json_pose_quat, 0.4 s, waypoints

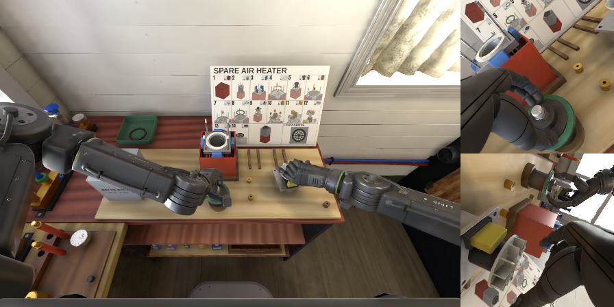R 463 -192 929, 88 19 -43, -21 98 1, 59, tips 13 -10 104, 13 88 104, 5 37 62, -8 34 55, -18 33 50. L 397 39 897, -2 -14 -99, -99 13 0, 44, tips 13 -11 105, 20 -68 105, 5 -68 105, -8 -34 56, -18 -33 50. Base. Head 0 53. Camera 128 -1 1432, 61 0 -80, 0 -100 0
{"right": {"position": [0.463, -0.192, 0.929], "rotation": [0.532, -0.088, 0.840, 0.059], "gripper": 0.059, "thumb": [0.013, -0.010, 0.104], "index": [0.013, 0.088, 0.104], "middle": [0.005, 0.037, 0.062], "ring": [-0.008, 0.034, 0.055], "little": [-0.018, 0.033, 0.050]}, "left": {"position": [0.397, 0.039, 0.897], "rotation": [0.052, 0.657, -0.751, 0.046], "gripper": 0.044, "thumb": [0.013, -0.011, 0.105], "index": [0.020, -0.068, 0.105], "middle": [0.005, -0.068, 0.105], "ring": [-0.008, -0.034, 0.056], "little": [-0.018, -0.033, 0.050]}, "base": [0.000, 0.000, 0.000], "head": [-0.001, 0.919]}

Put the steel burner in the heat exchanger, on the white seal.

{"right": {"thumb": [0.013, -0.009, 0.104]}, "left": {"position": [0.397, 0.039, 0.898], "rotation": [0.052, 0.657, -0.751, 0.047], "gripper": 0.021, "thumb": [0.013, -0.024, 0.105], "index": [0.020, -0.055, 0.105], "middle": [0.005, -0.055, 0.105]}}
